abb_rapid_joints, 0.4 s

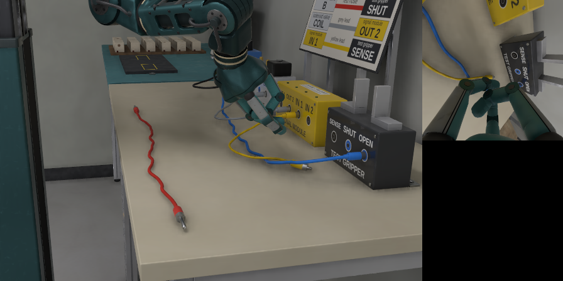R joints 51 3 93 27 -109 -4, 392 -206 899, 63 -5 -77, 47 -76 44, 10, tips 0 6 141, -19 -11 99, -11 6 151. Torso joints 821. Base. Camera 65 -1067 1145, 21 93 -29, 98 -22 1
MoveAbsJ [51.1,3.1,92.7,26.6,-108.7,-4.4], vmax, fine, tool0;
g_MoveTo 10.1;
Set_thumb [0.0,5.8,140.6];
Set_index [-18.7,-10.8,99.0];
Set_middle [-11.1,6.4,151.0];
Set_torso [821.4];
Set_base [0.0,0.0,0.0];

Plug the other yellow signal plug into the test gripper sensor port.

MoveAbsJ [49.5,7.6,84.1,23.0,-109.3,-12.6], vmax, fine, tool0;
g_MoveTo 0.0;
Set_thumb [0.0,7.7,139.1];
Set_index [-18.5,-11.2,99.5];
Set_middle [-4.0,2.5,147.3];
Set_base [-0.1,0.0,0.0];
